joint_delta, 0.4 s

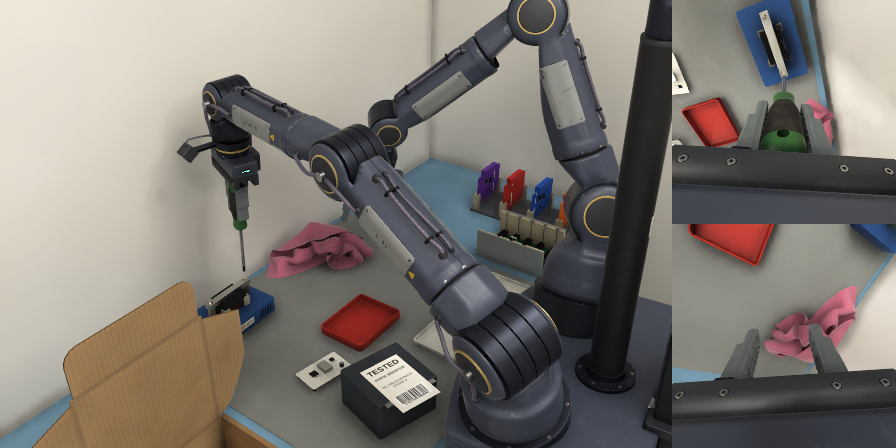R joints -22 29 -9 106 -31 38 99, 497 -133 171, 28 1 -96, 86 44 26, 50. L joints -24 67 -18 27 -4 90 -102, 657 38 236, 5 0 -100, 88 -47 4, 32. Torso joints 579. Base. Camera -202 952 939, 49 -70 -52, -83 -55 -5

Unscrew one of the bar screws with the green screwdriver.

R603543547421650553465500 L502500505498496502206468 B500500500
